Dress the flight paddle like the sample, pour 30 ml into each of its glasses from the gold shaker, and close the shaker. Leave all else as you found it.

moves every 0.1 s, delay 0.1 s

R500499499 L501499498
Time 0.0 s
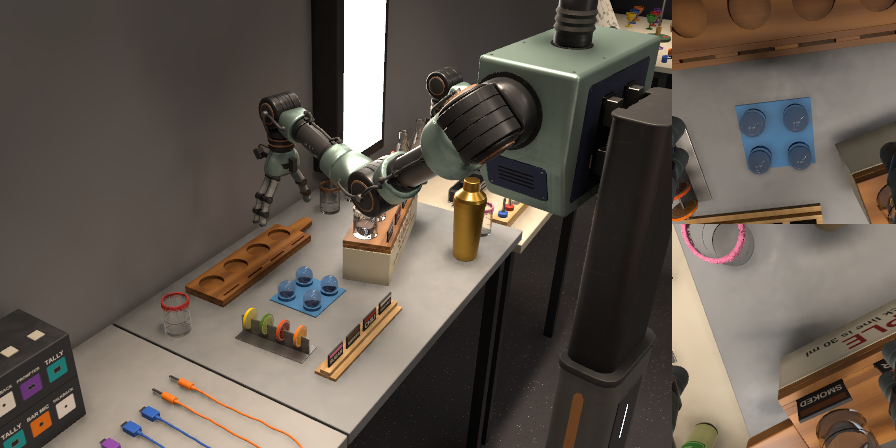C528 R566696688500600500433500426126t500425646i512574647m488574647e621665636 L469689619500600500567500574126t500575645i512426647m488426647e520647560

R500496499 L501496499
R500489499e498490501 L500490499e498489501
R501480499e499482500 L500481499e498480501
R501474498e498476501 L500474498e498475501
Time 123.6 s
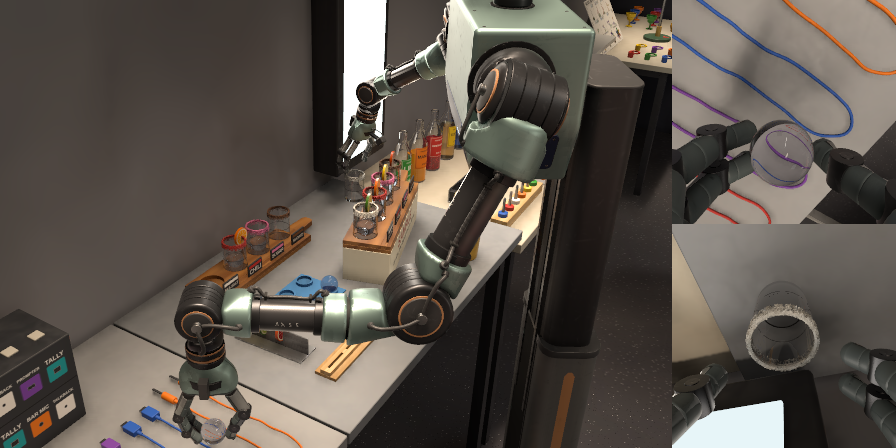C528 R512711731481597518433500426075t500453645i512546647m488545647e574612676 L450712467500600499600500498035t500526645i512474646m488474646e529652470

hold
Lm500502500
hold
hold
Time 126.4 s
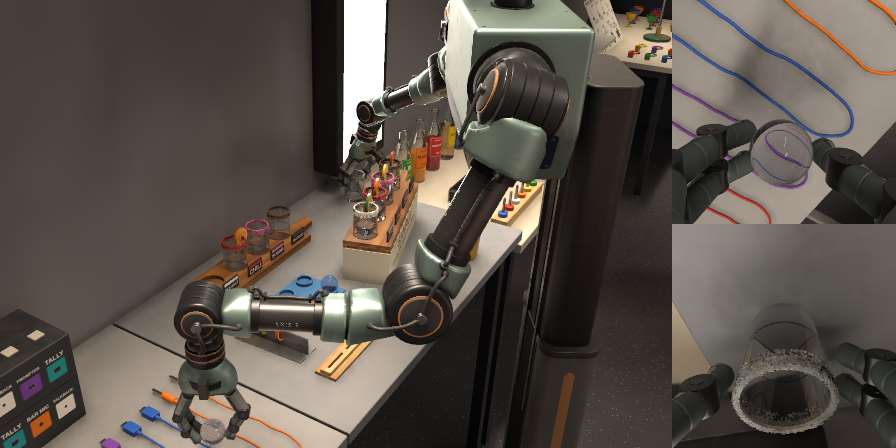C528 R513724731481597517433500426059t500462645i512538647m488537647e566626668 L450712467500600499600500498036t500526646i512473647m488474646e529652470

Rt500505499i500497499m500497499
Rt500507499i500495499m500495499
R501498499
Rt500506499i500494499m500494499
Rt500507499
hold
Ri500495500m500495500
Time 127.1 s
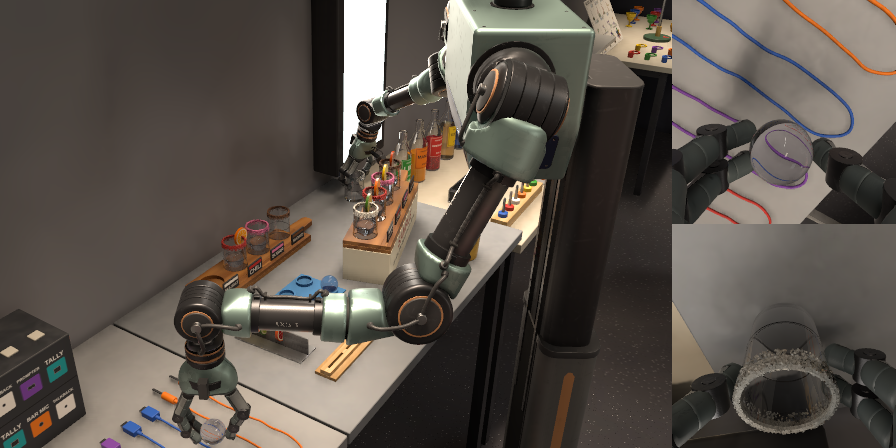C528 R513724731481597517433500426052t500465645i512534646m488534646e566626668 L450712467500600499600500498036t500526646i512473647m488474646e529652470

R501491499
R501480499500500499500
R501470495500499495500
R501463489500498488500
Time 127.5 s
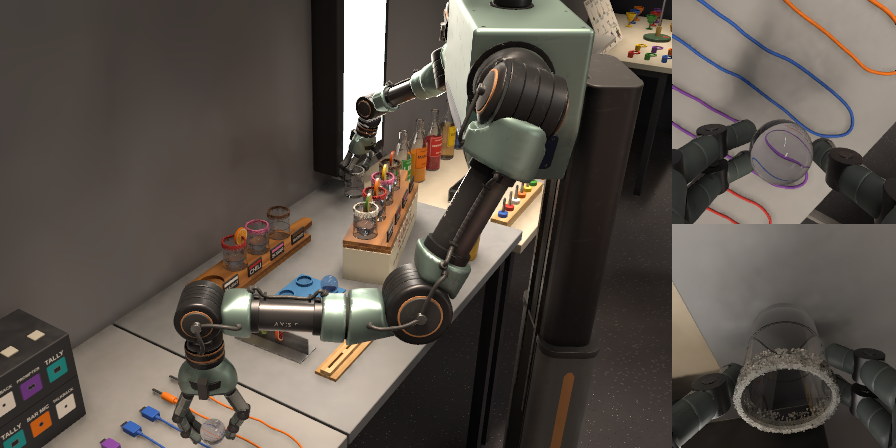C528 R513718731483597517433502426052t500465645i512535647m488534647e570620672 L450712467500600499600500498036t500526646i512473647m488474646e529652470

R499461483500497483500
R496463479500496480500
R491464473500496482500
R484465466501495487500
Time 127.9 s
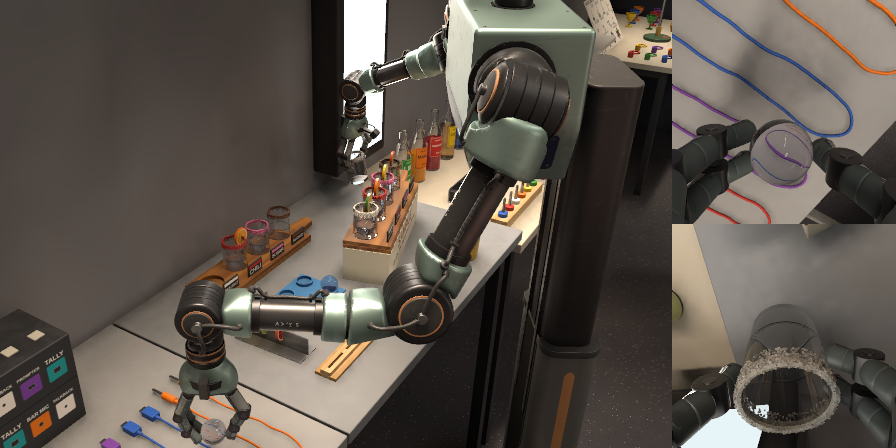C528 R511703722508598517440518422052t500466645i512535647m488534647e569612676 L450712467500600499600500498036t500526646i512473647m488474646e529652470

R478469460501494493500
R473474457500494499500
R470479457500494504500
R468481455500494506500
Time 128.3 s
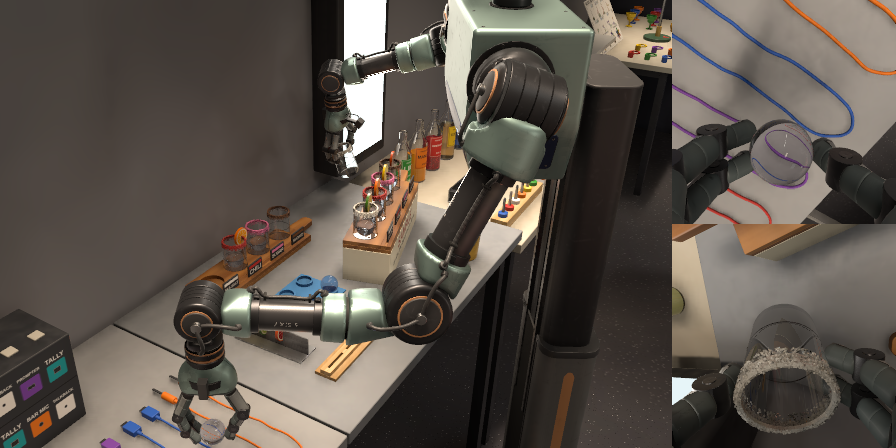C528 R500692706510598520447522418052t500466645i512535647m488534647e568610677 L450712467500600499600500498036t500526646i512473647m488474646e529652470

R468483455500494507500
R468483456500495507500
R468483456500494507500
R469483457500494507500
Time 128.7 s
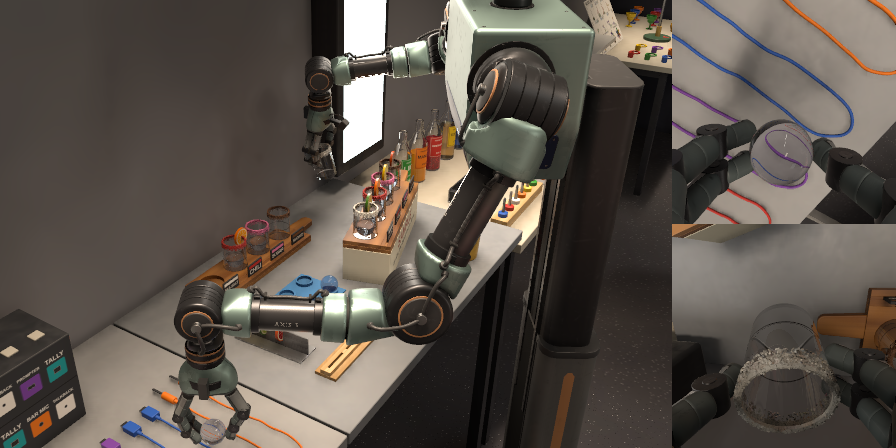C528 R486686687498598520453517414052t500466645i512535647m488534647e566618673 L450712467500600499600500498036t500526646i512473647m488474646e529652470

R469483457500494507500
R469483456501495507500
R468483455501494507500
R468483456500494507500
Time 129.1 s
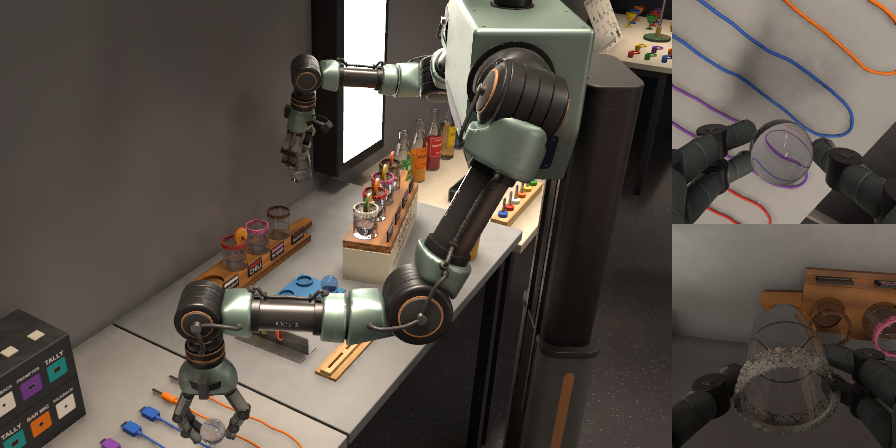C528 R472679669487597521458514410052t500466645i512535647m488534647e558632663 L450712467500600499600500498036t500526646i512473647m488474646e529652470

R468483456500494508500
R468483456501494508500
R469483456501494507500
R469483457500495507500
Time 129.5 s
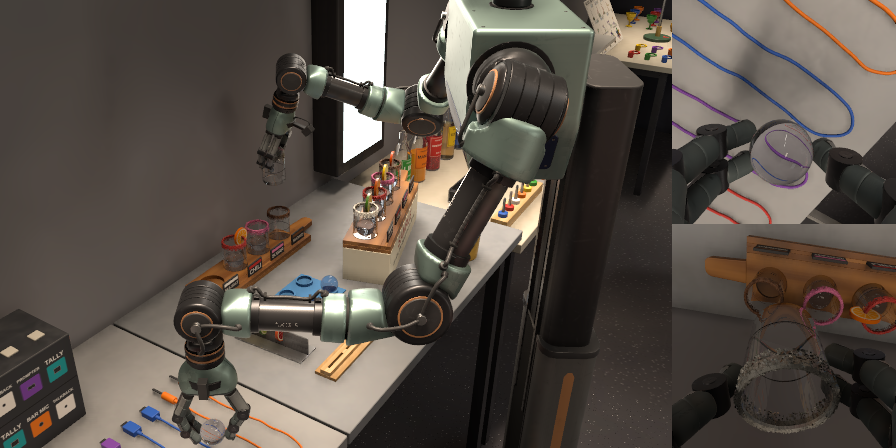C528 R459674653476595520464510407052t500466645i512535647m488534647e550642650 L450712467500600499600500498036t500526646i512473647m488474646e530652470

R468485457500494507500
R468488456500493507500
R468496456500493505500
R469506457499493504500
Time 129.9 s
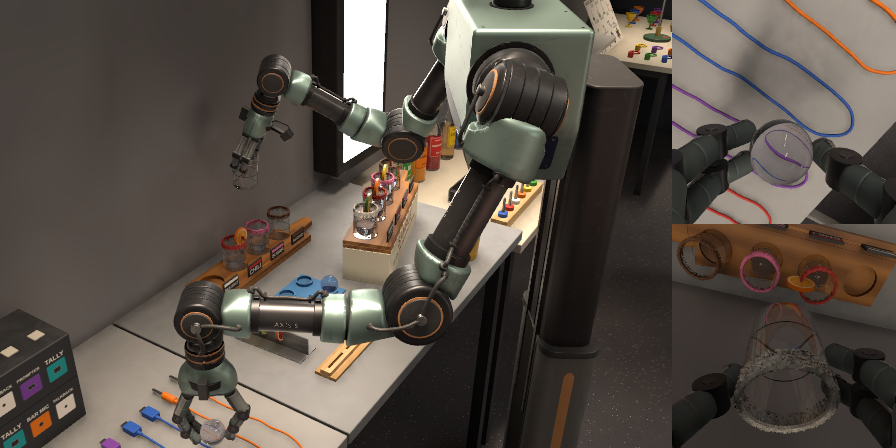C528 R445668635466592517472507404052t500466645i512535647m488534647e538649630 L450712467500600499600500498036t500526646i512473647m488474646e530652470

R472520461499492502500
R476533467498491500500
R481543475497492497500
R486548482497493496500
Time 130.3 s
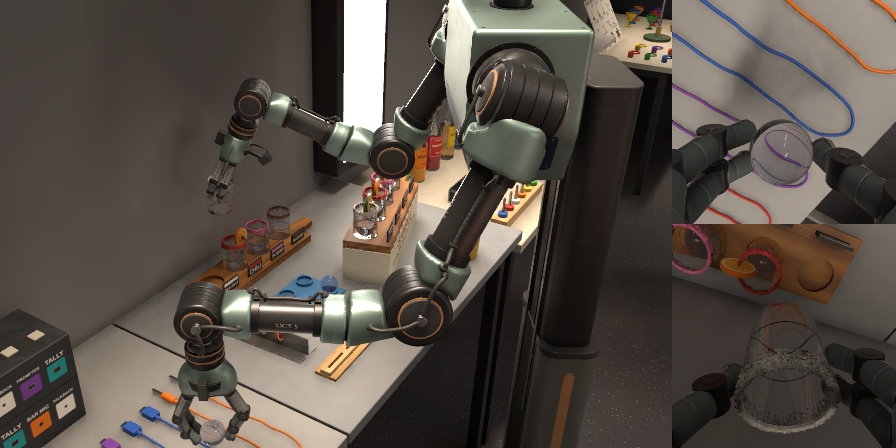C528 R432681618465593510484505401052t500466645i512535647m488534647e529651610 L450712467500600499600500498036t500526646i512473647m488474646e530652470

R489552486497493495500
R491552487496493494500
R492549489497494495500
R494546491498495496500
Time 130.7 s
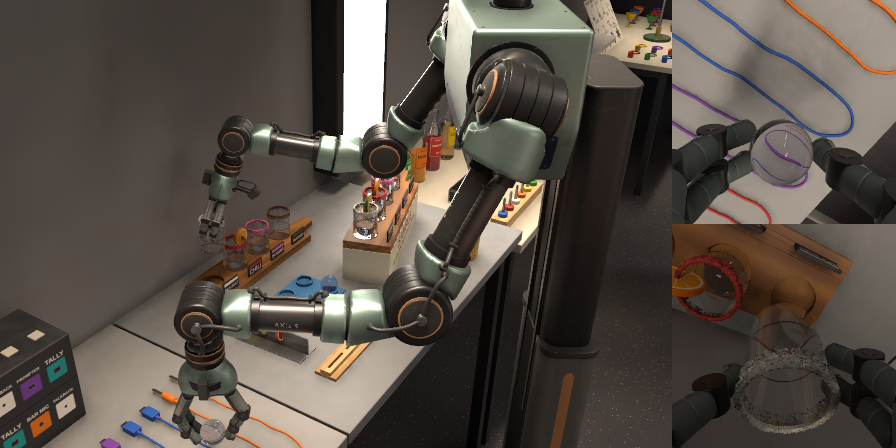C528 R427704612472596503494501400052t500466645i512535647m488534647e524648607 L450712467500600499600500498036t500526646i512473647m488474646e530652470

R497536494498497498500
R500524497
R501513500
hold
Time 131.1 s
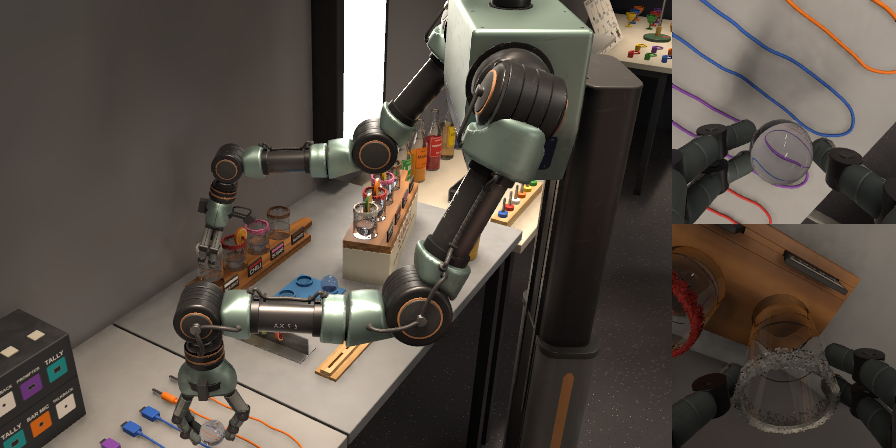C528 R426716611474597500497500400052t500466645i512535647m488534647e520646606 L450712467500600499600500498036t500526646i512473647m488474646e530652470

hold
R502498500
hold
R501499500
R500501501501500499500
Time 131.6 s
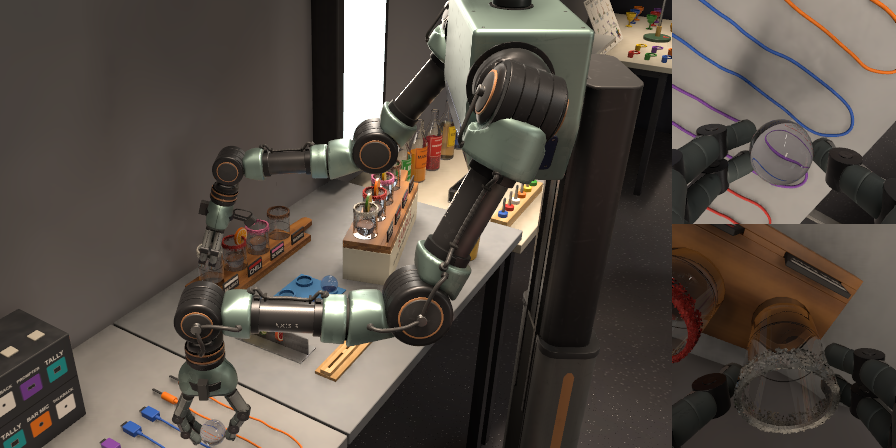C528 R426716611474596500497500400052t500466645i512535647m488534647e520646606 L450712467500600499600500498036t500526646i512473647m488474646e530652470

R500502501501500498500
R500502501
R500502501500500499500
R501504501
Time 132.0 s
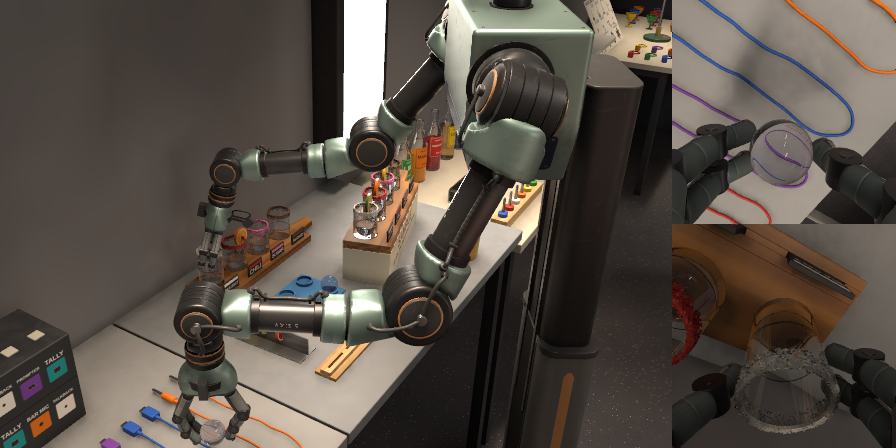C528 R426717611476597501497501400052t500466645i512535647m488534647e518644606 L450712467500600499600500498036t500526646i512473647m488474646e530652470

R501504500
R502506500
R501505500 Li500504499m500502500
R502504500
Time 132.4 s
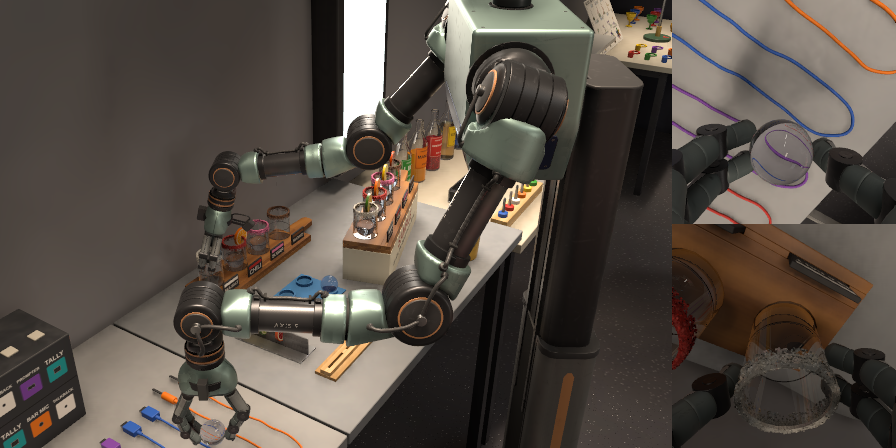C528 R426720611476597501497501400052t500466645i512535647m488534647e517643606 L450712467500600499600500498036t500526646i512473647m488474646e530652470

R501502500
hold
hold
hold
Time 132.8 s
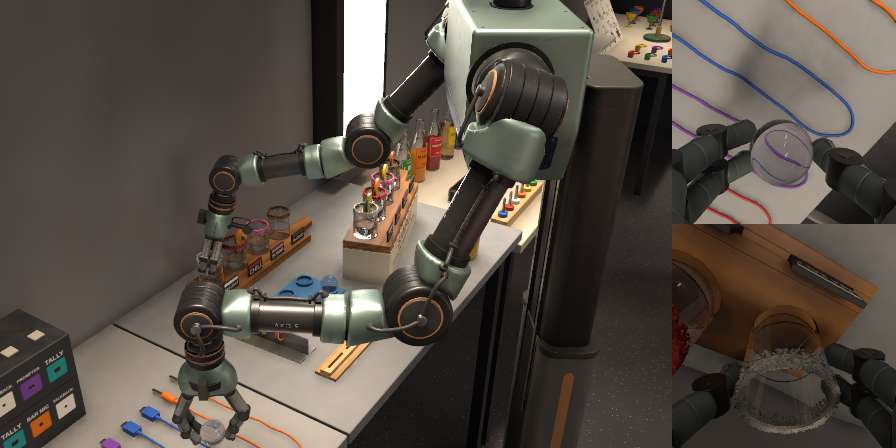C528 R426722611476597501497501400052t500466645i512535647m488534647e517643606 L450712467500600499600500498036t500526646i512473647m488474647e530652470

Lt500495498i500505498
Lm500503499
R502499500
hold
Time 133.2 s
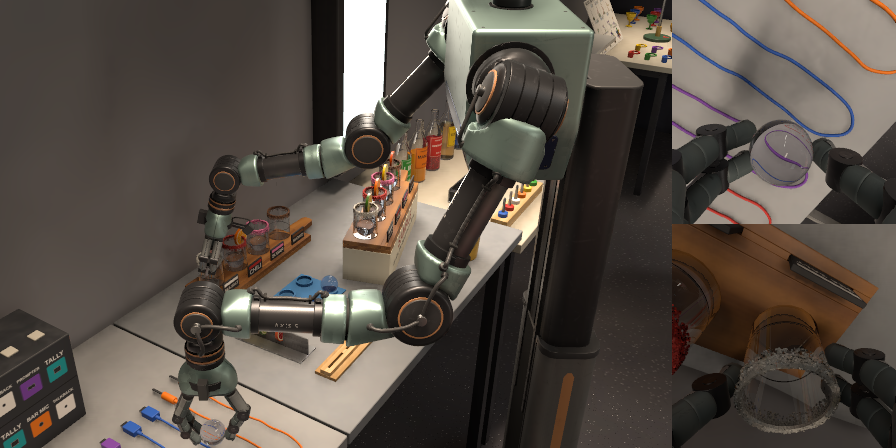C528 R426722611476597501497501400052t500466645i512535647m488534647e517643606 L450712467500600499600500498035t500526645i512474646m488474646e530652470

R502499501
hold
Lt500494499
Rt500505499i500496499m500496499
Rt500502500i500499500m500498500
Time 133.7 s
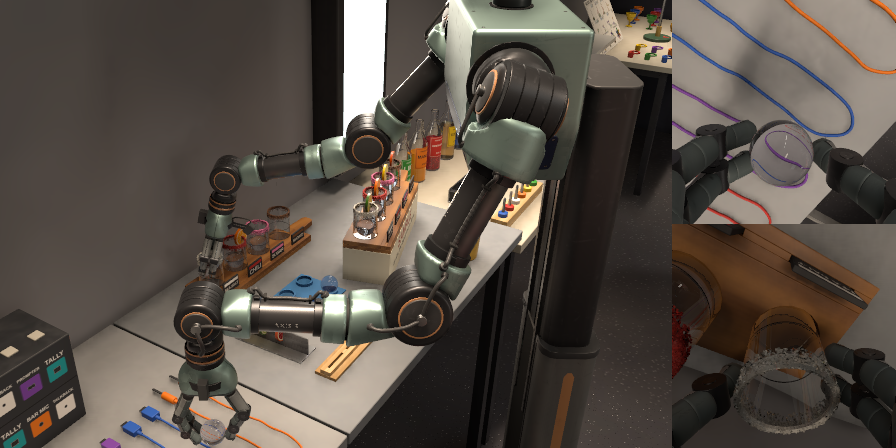C528 R426722611476597501497501400052t500466645i512535647m488534647e517643606 L450712467500600499600500498035t500526645i512474646m488474646e530652470

Rt500499500i500501500m500501500 Li500505499
Rt500498500i500502500m500502500 Lm500504499
Rt500497500i500504500m500504500
Rt500496500i500505500m500505500
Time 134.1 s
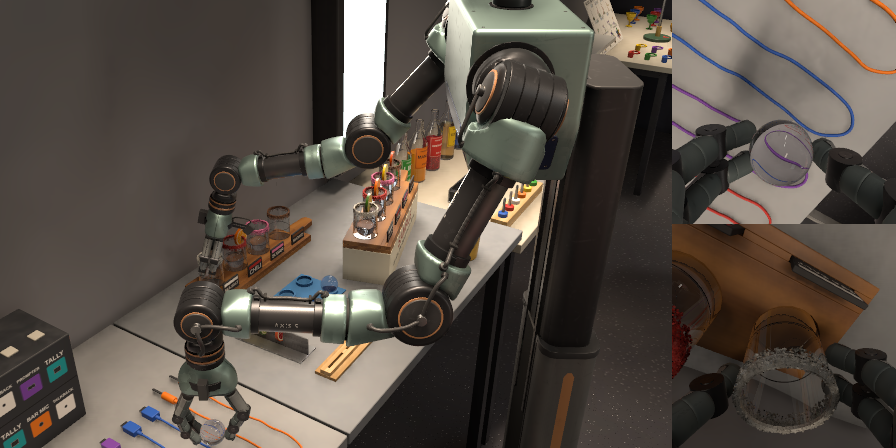C528 R426722611476597501497501400055t500463645i512536647m488536647e517643606 L450712467500600499600500498035t500526646i512474646m488474646e530652470

Rt500493500i500507500m500507500
Ri500505500
hold
hold
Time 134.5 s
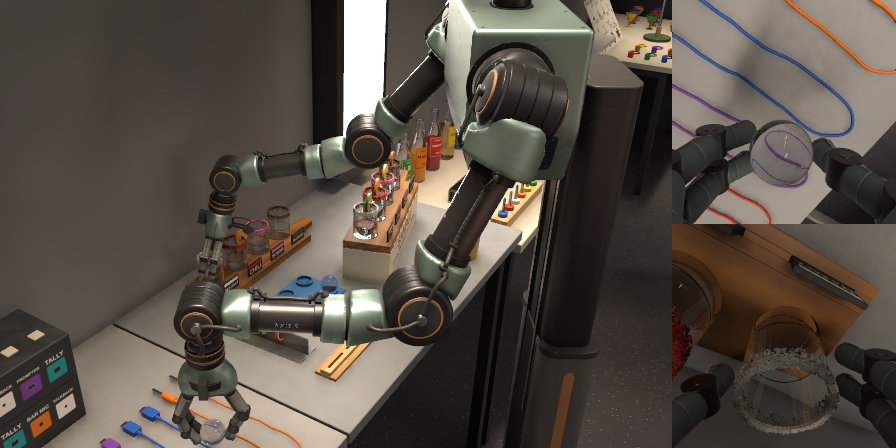C528 R426722611476597501497501400069t500456645i512543647m488543647e517643606 L450712467500600499600500498035t500526646i512474646m488474646e530652470

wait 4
R502498500
R502492500
R502484500
R501478500
R501476500
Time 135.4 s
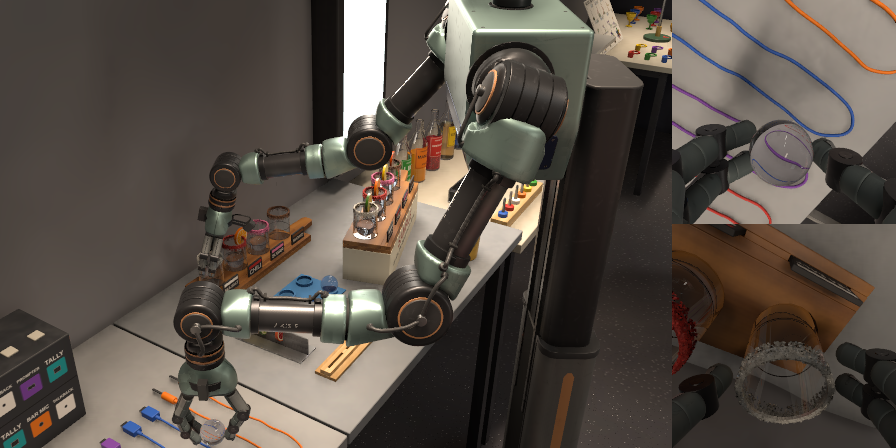C528 R426718611476597501497501400069t500456645i512543647m488543647e518644606 L450712467500600499600500498035t500526646i512474646m488474646e530652470

R501479500
R501485500
R501491500
hold
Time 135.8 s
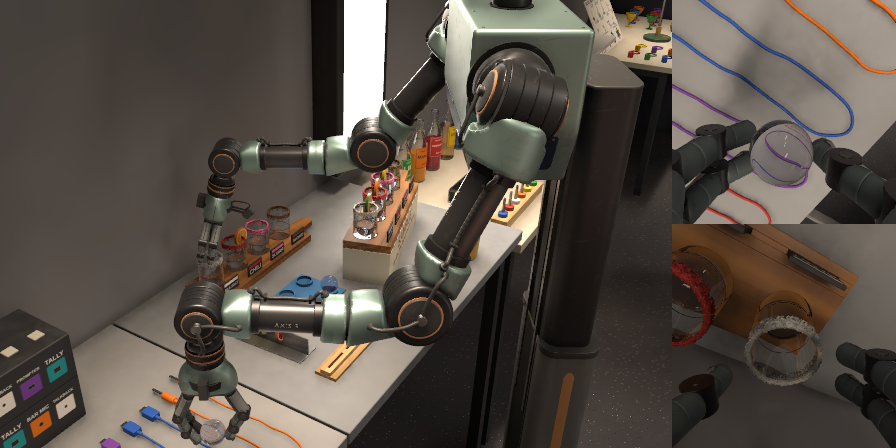C528 R426710611476597501497501400069t500456645i512543647m488543647e519645606 L450712467500600499600500498035t500526646i512474646m488474646e530652470

hold
hold
hold
R512498500500499499500t500504500i500496500m500496500
R524497499500499498500t500505500i500495500m500495500
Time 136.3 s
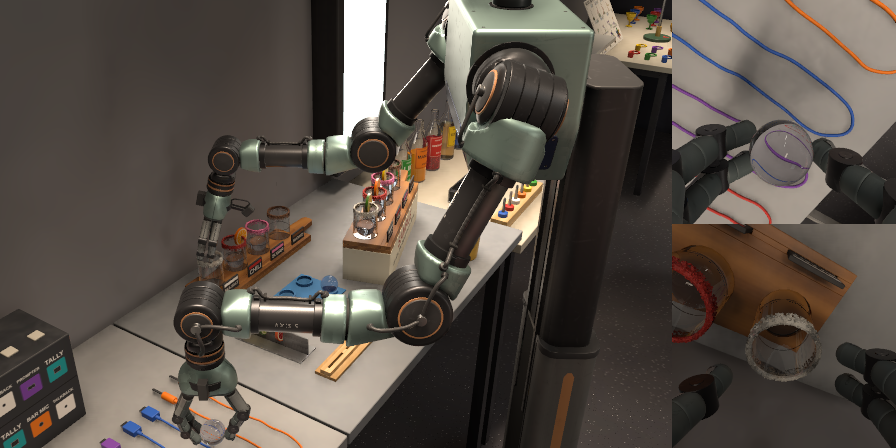C528 R426710611476597501497501400069t500456645i512543647m488543647e519645606 L450712467500600499600500498035t500526646i512474646m488474646e530652470

R538498498500500497500t500505500i500495500m500495500
R547499498500500496500t500505500i500495500m500495500
R553502498500499495500t500503500i500498500m500498500
R553504498500499494500t500506499i500495499m500495499
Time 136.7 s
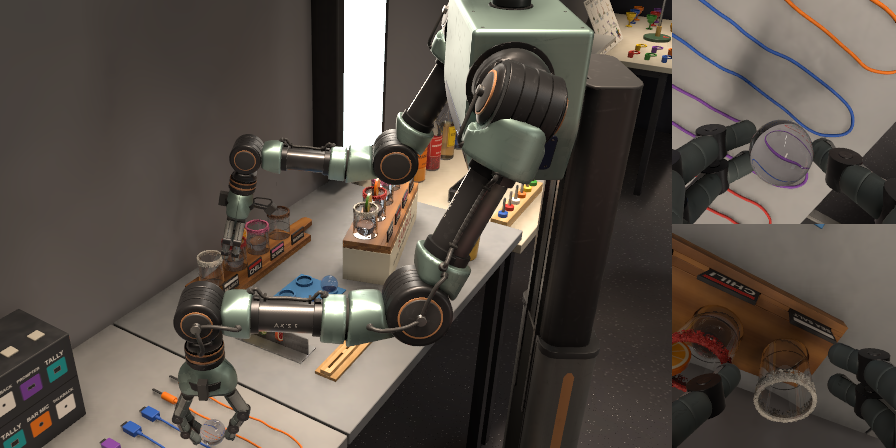C528 R445710610482598501498501400057t500463645i512537647m488537647e536654606 L450712467500600499600500498035t500526646i512474646m488474646e530652470

R554507498500499494500t500502500i500498500m500498500
R552509498500498494500t500505500i500496500m500496500
R551510498499498494500t500498500i500501500m500501500
R552511498499499494500t500498500i500501500m500501500
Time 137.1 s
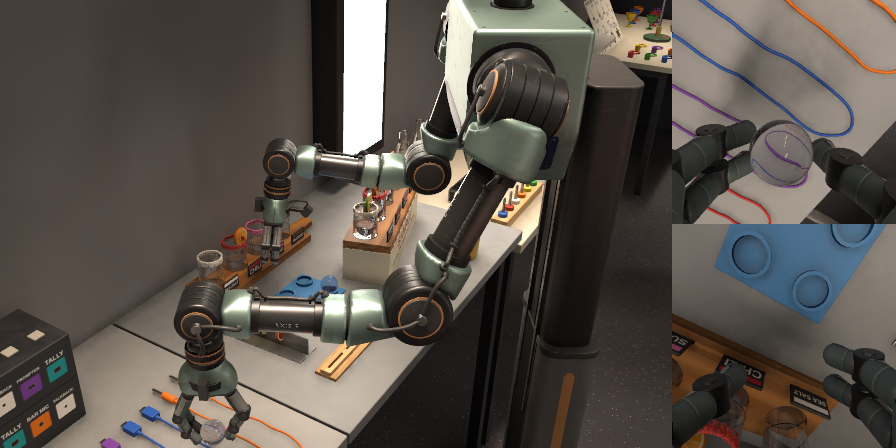C528 R467713609490599501501501400050t500467645i512534647m488534646e553659607 L450712467500600499600500498035t500526646i512474646m488474646e530652470

R552511498500500495500
R551511498500501495500
R545509498500501495500
R536507498500501496500
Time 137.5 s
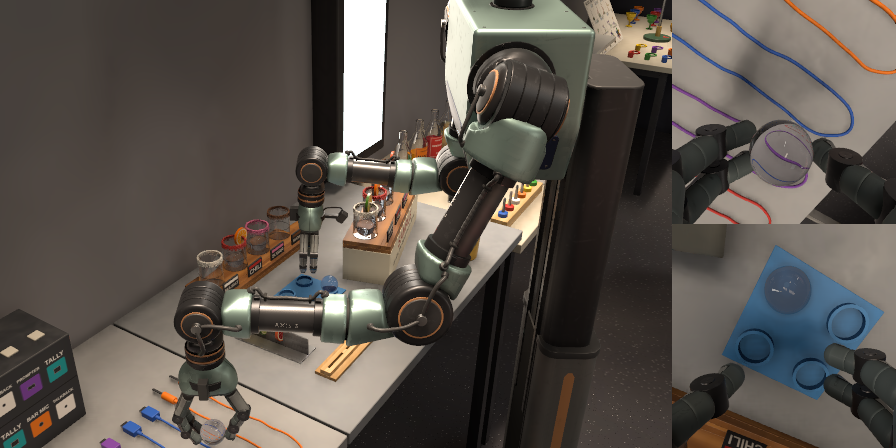C528 R488718609497600501500501400053t500464645i512535646m488535646e569660607 L450712467500600499600500498035t500526646i512474646m488474646e529652470

R525506498499501497500
R516504499
R508501500500500499500
hold
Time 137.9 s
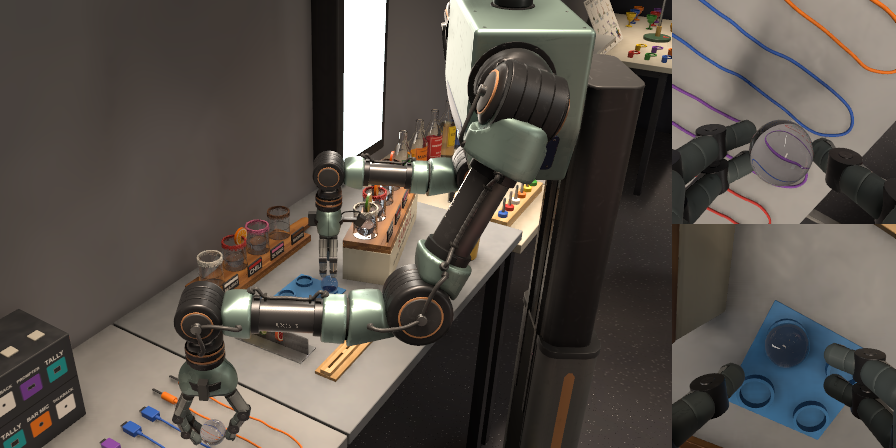C528 R495720608500600500499500400053t500464645i512535646m488535646e575659607 L450712467500600499600500498035t500526646i512474646m488474646e529652470

hold
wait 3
R500500501
hold
hold
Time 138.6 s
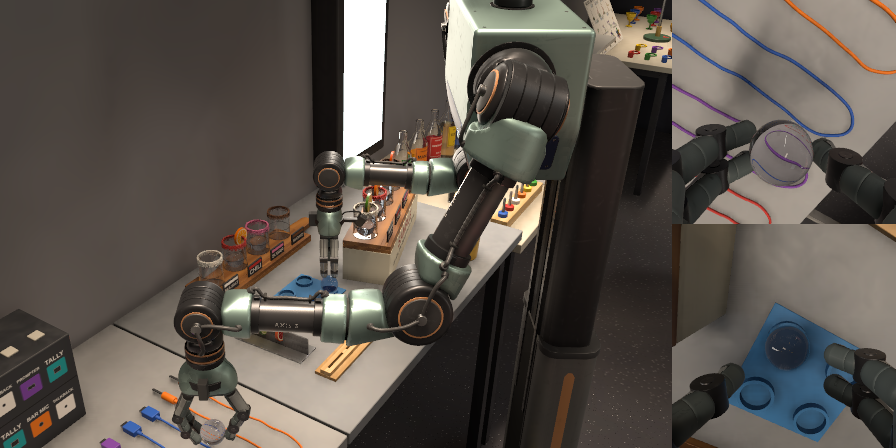C528 R495720608500600500499500400053t500464645i512535646m488535646e575659607 L450712467500600499600500498035t500526646i512474646m488474646e529652470

hold
R501509499
R501520499
R501524499
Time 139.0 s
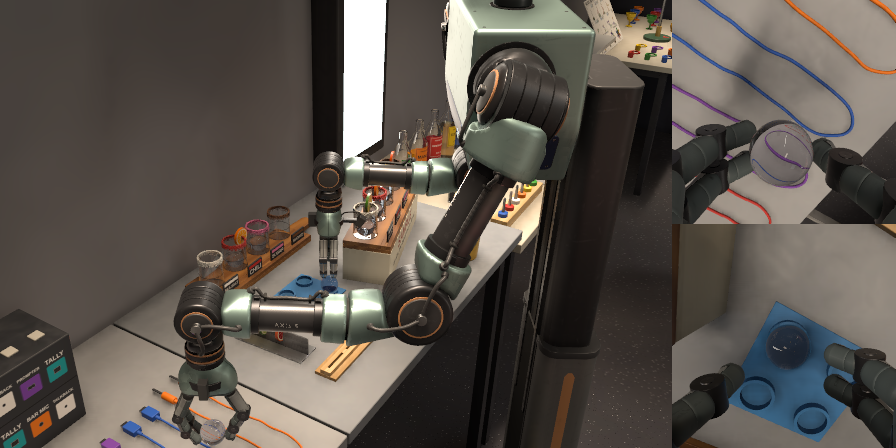C528 R495723608500600500499500400053t500464645i512535646m488535646e574659606 L450712467500600499600500498035t500526646i512474646m488474646e529652470

R501522500
R501517500
R502512500
R501505500
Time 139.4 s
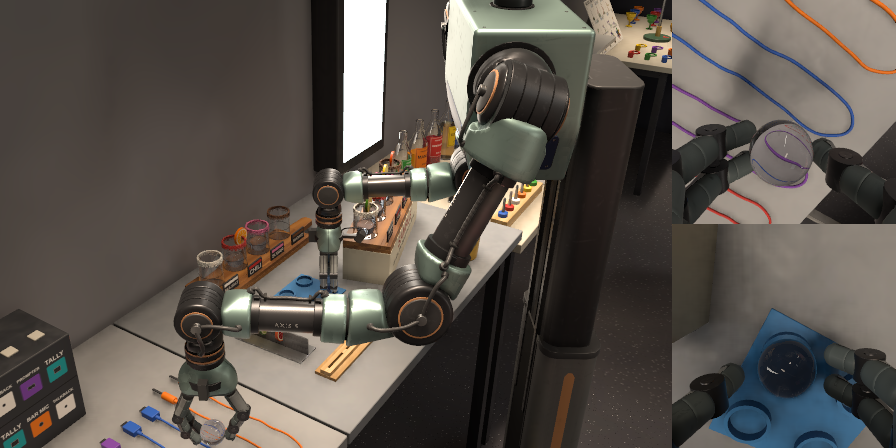C528 R495731608500600500499500400053t500464645i512535646m488535646e573659605 L450712467500600499600500498035t500526646i512474646m488474646e529652470

hold
hold
hold
Rt500508500i500492500m500492500
Rt500512500i500488500m500488500
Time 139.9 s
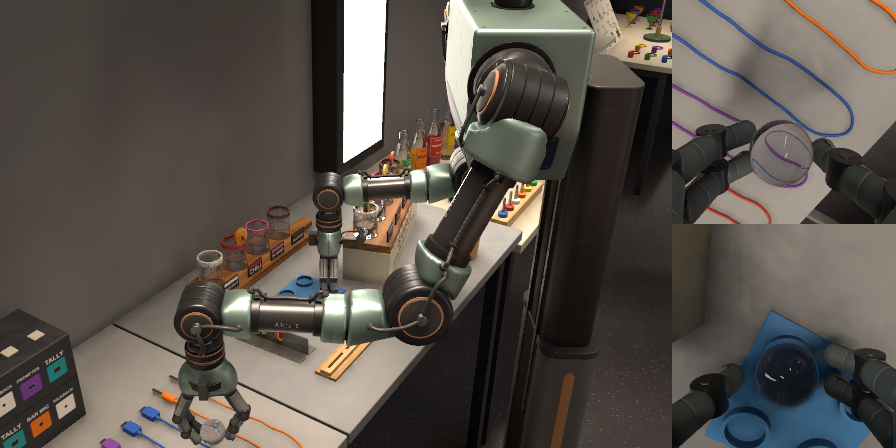C528 R495732608500600500499500400050t500466645i512533647m488534646e573659605 L450712467500600499600500498035t500526646i512474646m488474646e529652470

Rt500511500i500489500m500488500
Rt500503500i500497500m500497500
Rt500505499i500496499m500497499
Rt500506498
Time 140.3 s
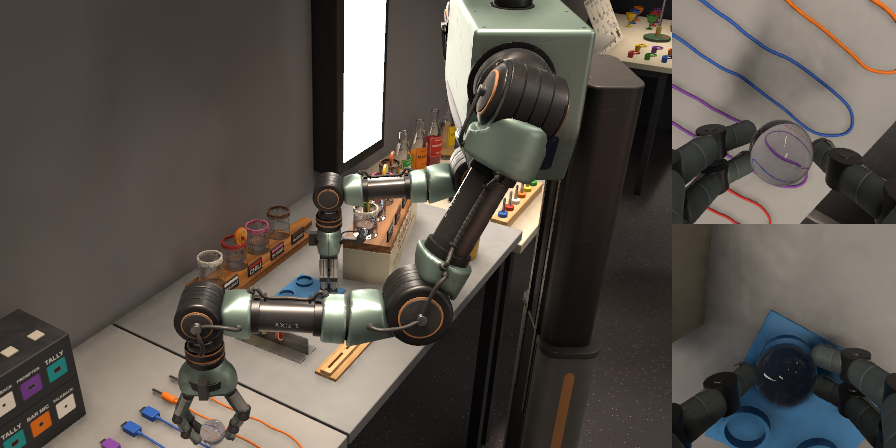C528 R495732608500600500499500400037t500472646i512526647m488526647e573659605 L450712467500600499600500498035t500526646i512474646m488474646e529652470

Rt500508498i500494499m500494499
hold
hold
R501491501
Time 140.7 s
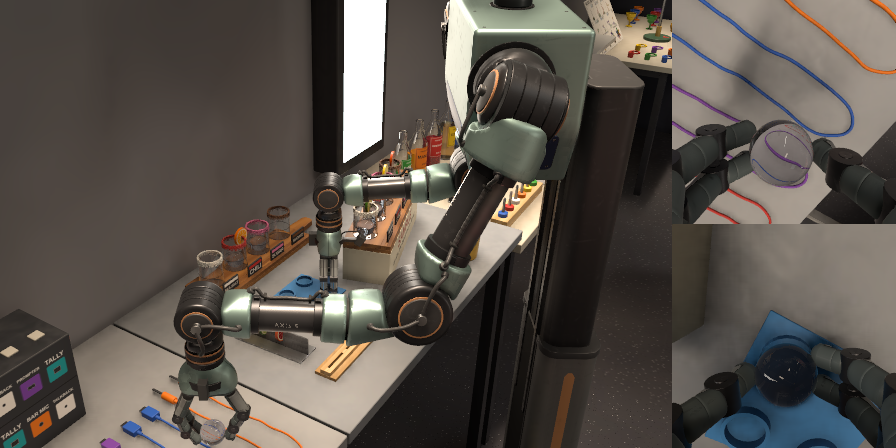C528 R495732608500600500499500400035t500474645i512526647m488526647e573659605 L450712467500600499600500498035t500526646i512474646m488474646e529652470

R500482502
R495473506500501500500
R488468513500502500500
R477471524500504500500
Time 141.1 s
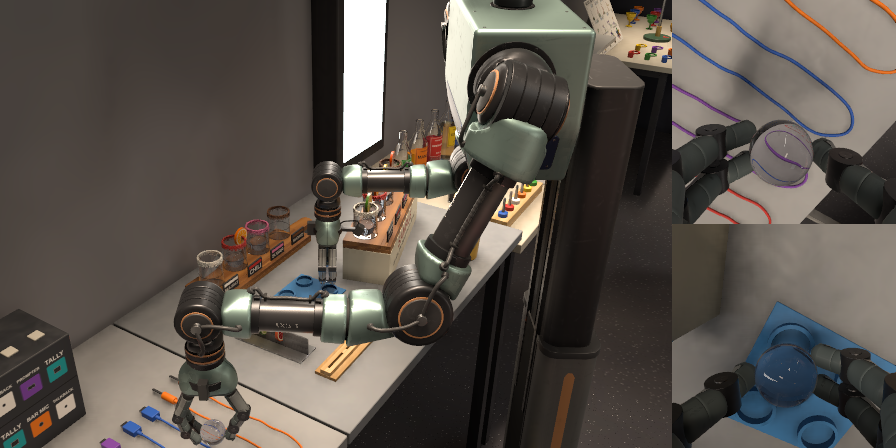C528 R493724609500600500498500400035t500474645i512526647m488526647e574659607 L450712467500600499600500498035t500526646i512474646m488474646e529652470

R470478533500506500500
R467482539500506500500
R468483542500507500500
R474485544500507500500
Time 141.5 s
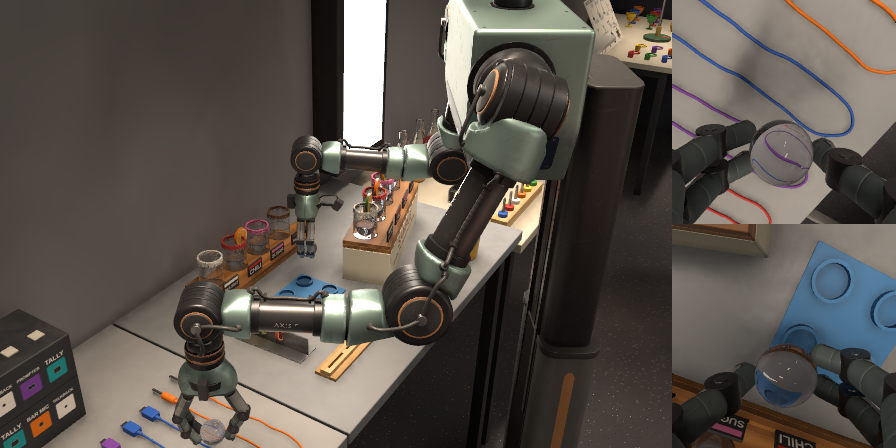C528 R479715626500600500489500401035t500474645i512526647m488526647e559657623 L450712467500600499600500498035t500526646i512474646m488474646e529652470

R477485546500508500500
R480487547500508500500
R480488549500509501500
R481489550500508501500
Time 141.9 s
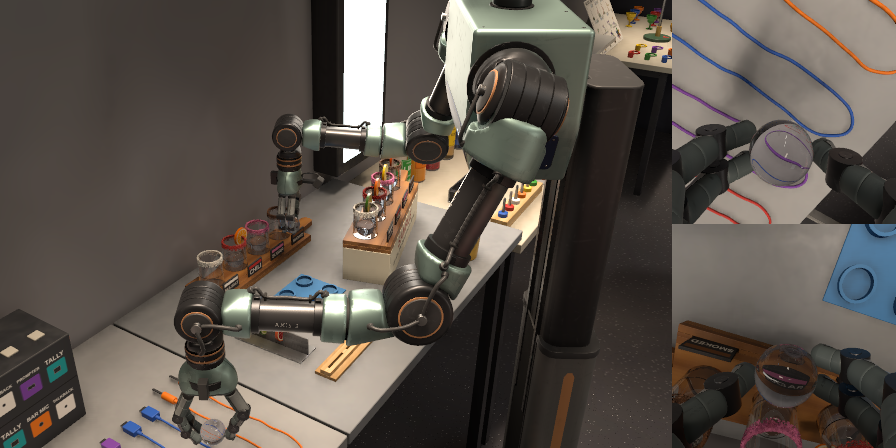C528 R470709645500600500477500403035t500474645i512526647m488526647e549650637 L450712467500600499600500498035t500526646i512474646m488474646e530652470

R482489549500508500500
R484490544500508500500
R487492538501507501500
R492494527501505501500
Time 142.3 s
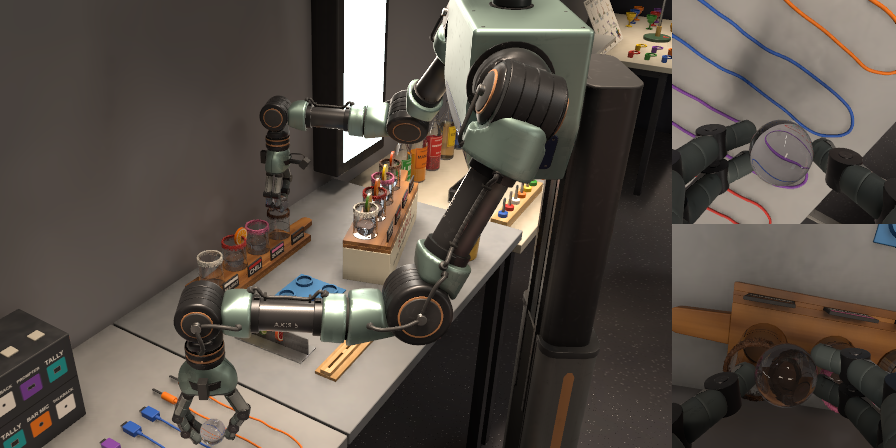C528 R462706664500600500466500406035t500474645i512526647m488526647e540642645 L450712467500600499600500498035t500526646i512474646m488474646e530652470

R496496517500503500500
R499497508
R500498502
R501499499501500500500
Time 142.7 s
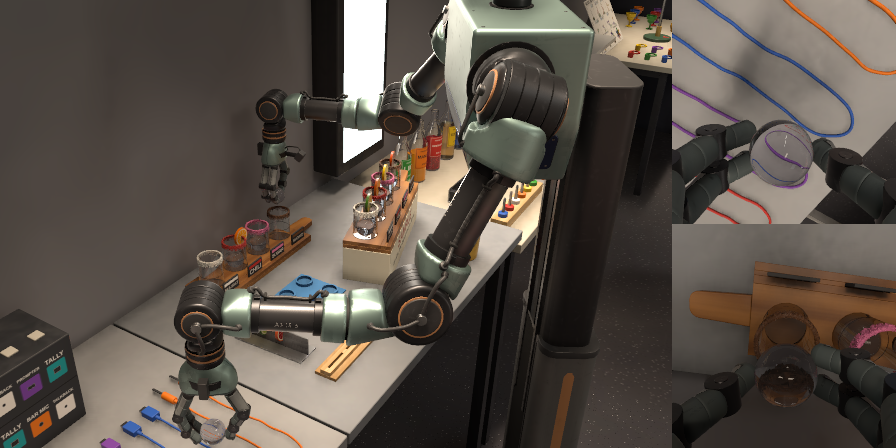C528 R461705669500600499464499407035t500474645i512526647m488526647e537640647 L450712467500600499600500498035t500526646i512474646m488474646e530652470

hold
hold
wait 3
R502498498
hold
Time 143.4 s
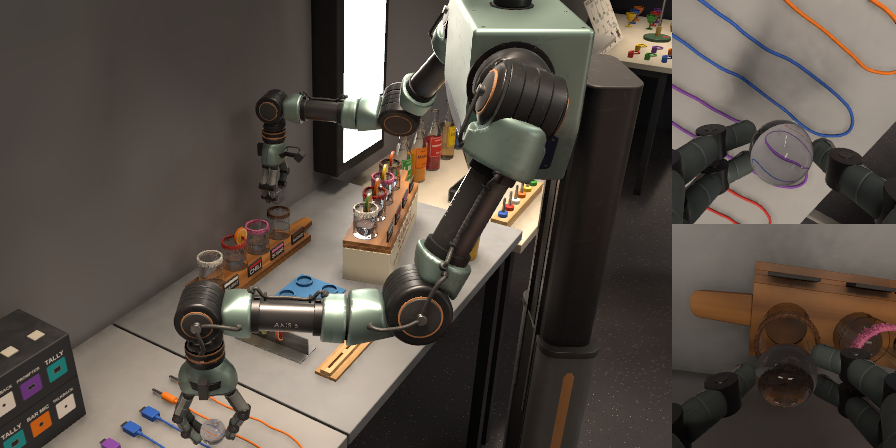C528 R461705669500600500464500407035t500474645i512526647m488526647e537640646 L450712467500600499600500498035t500526646i512474646m488474646e530652470

hold
hold
R502508499
R503517498
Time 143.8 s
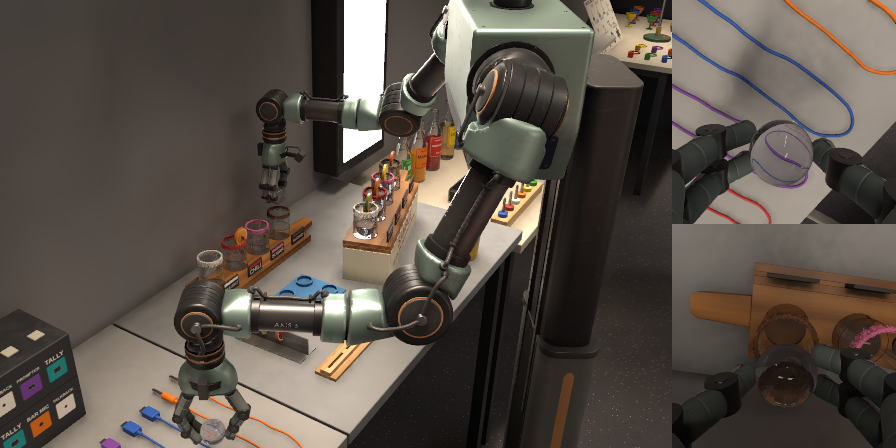C528 R461706669500600500464500407035t500474645i512526647m488526647e537640646 L450712467500600499600500498035t500526646i512474646m488474646e530652470

R503518498
R502512499
R502506499
hold
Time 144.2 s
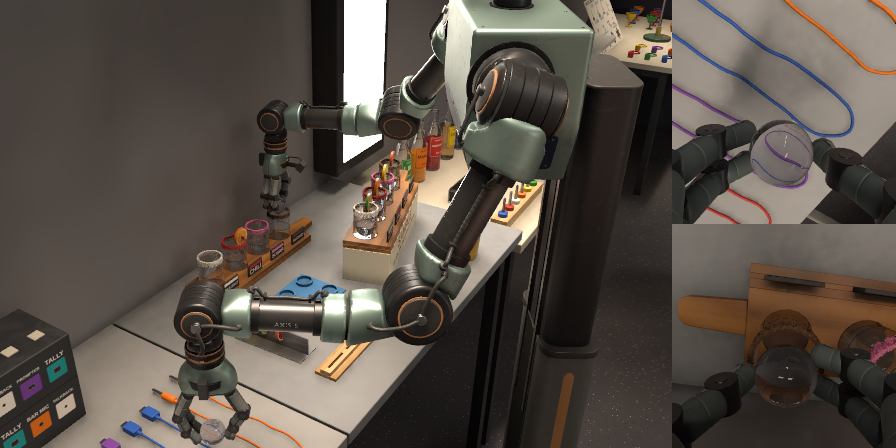C528 R461712669500600500464500407035t500474645i512526647m488526647e537641644 L450712467500600499600500498035t500526646i512474646m488474646e530652470

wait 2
Rt500505499i500496499m500496499
Rt500502500i500499500m500499500
Rt500499500i500501500m500501500
Rt500498500i500502500m500502500
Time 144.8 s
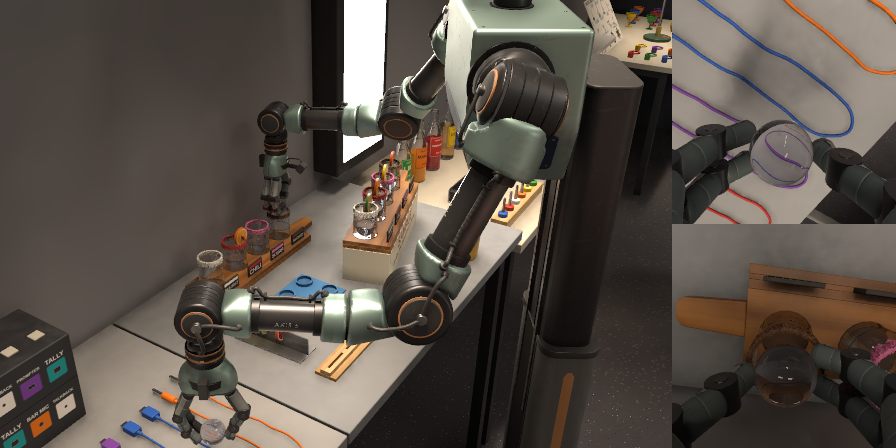C528 R462713668500600500464500407036t500473646i512526647m488526647e537642644 L450712467500600499600500498035t500526646i512474646m488474646e530652470

Rt500497500i500503500m500503500
Rt500496500i500504500m500504500
Rt500496500i500504500m500504500
hold
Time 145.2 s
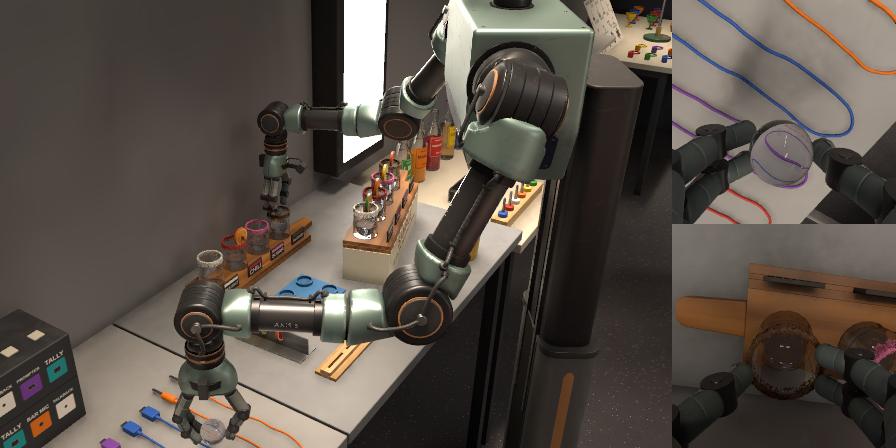C528 R462713668500600500464500407043t500469646i512530647m488530647e537642644 L450712467500600499600500498035t500526646i512474646m488474646e530652470

R501499500
hold
hold
Lt500493498i500504500
hold
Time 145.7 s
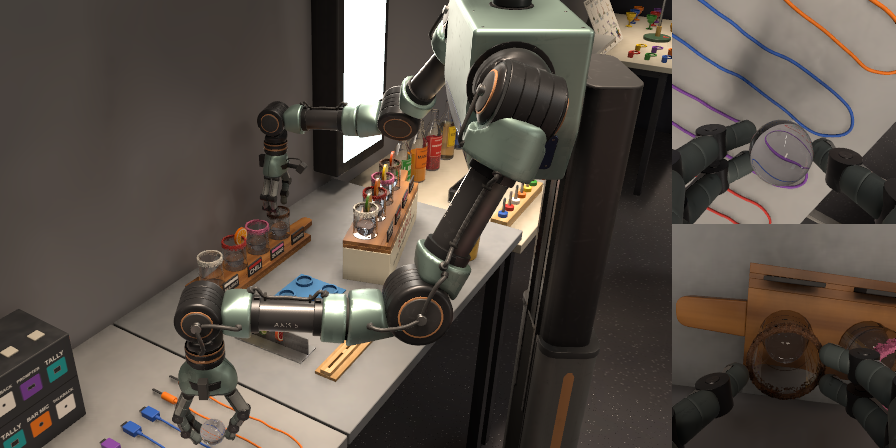C528 R462713669500600500464500407047t500467646i512532647m488532647e537642644 L450712467500600499600500498035t500526646i512474646m488474646e530652470

hold
R502487498500502501500 L495494498t500496499m500502500
R502474494499505502500 L489489496i500504499
R504466484497513505500 L483485494
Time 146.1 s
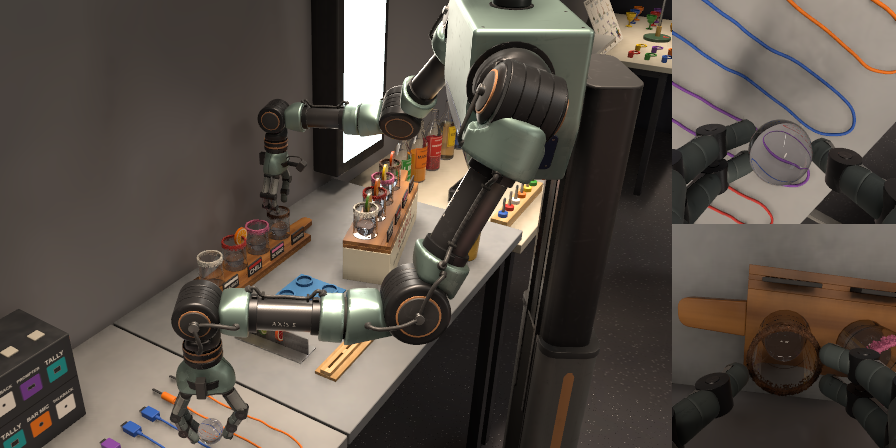C528 R462708668499600500461499408047t500467646i512532647m488532647e539641646 L447710467500600499600500498035t500526645i512473647m488473647e527651470

R508463471494523508500 L481484494m500503499
R511462462493529510500 L483485495
R511463459492531511500 L489488496
R511463459492531512500 L495493497
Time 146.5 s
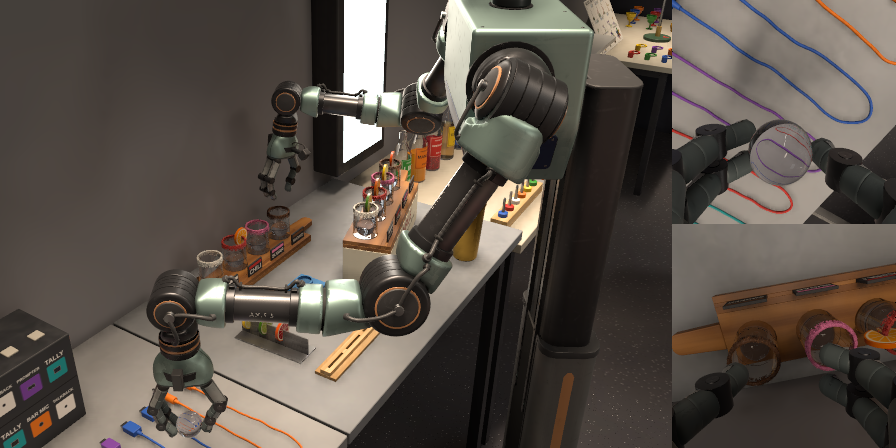C528 R464695656486599495435487425047t500467646i512532647m488532647e550641651 L441705465500600499600500498035t500526645i512473647m488473646e521647470

R511464459492531511500
R511464459492531511500
R510465459492531511500
R509466461492529511500
